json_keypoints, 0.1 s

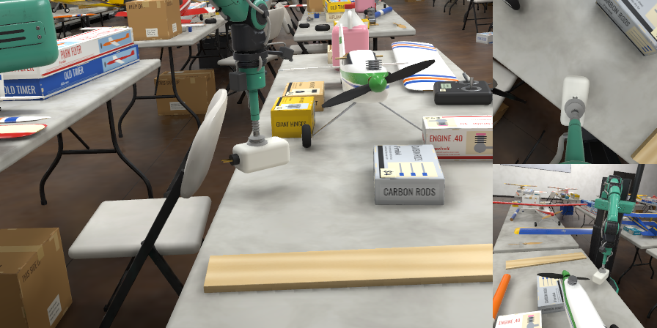R 613 172 99, 1 0 -100, 0 -100 0, 0. Camera -131 -798 472, 56 76 -32, 79 -61 -7
{"arm": {"points": [612.1, 172.5, 218.8, 612.9, 182.2, 98.7, 612.9, 162.2, 98.8]}}

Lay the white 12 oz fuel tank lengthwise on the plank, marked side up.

{"arm": {"points": [610.3, 157.7, 218.3, 611.2, 167.3, 98.3, 611.1, 147.3, 98.3]}}
